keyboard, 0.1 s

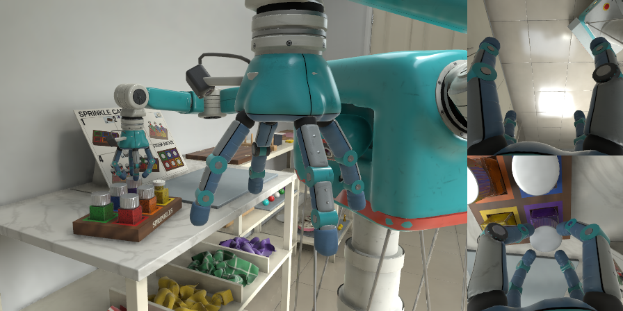R -272 235 959, -1 100 1, -40 -1 92, 41, tips 0 -27 122, 28 0 123, 0 28 123, -26 0 122. L 44 99 298, 0 100 0, -27 0 96, 126, tips 0 73 123, 73 0 123, 0 -73 123, -73 0 123. Base. Camera 335, 0 18 98, 100 -1 0

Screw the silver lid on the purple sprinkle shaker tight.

R> d16 r5 w12 q4 z12 thumb 0 -1 1
